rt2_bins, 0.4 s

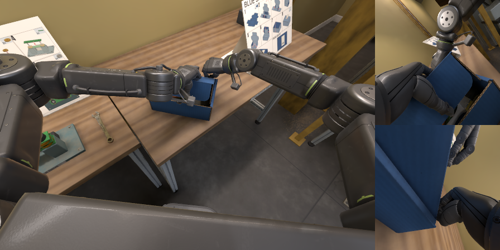R 650 -26 68, 41 14 -90, 16 96 22, 0, tips 12 38 101, 21 41 105, 3 41 105, -8 35 51, -18 34 46. L 535 27 123, 36 -16 -92, -84 38 -39, 75, tips 13 7 104, 17 -81 107, 3 -79 105, -11 -79 102, -23 -78 91. Base. Head 6 57. Camera 124 7 508, 53 5 -84, 10 -99 0

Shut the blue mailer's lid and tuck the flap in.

0 128 128 128 128 128 128 255 128 128 128 128 128 128 129 127 128 128 128 128 128 128 128 126 128 122 137 149 129 77 128 126 129 128 129 129 128 128 128 128 128 128 128 128 128 128 128 128 128 128
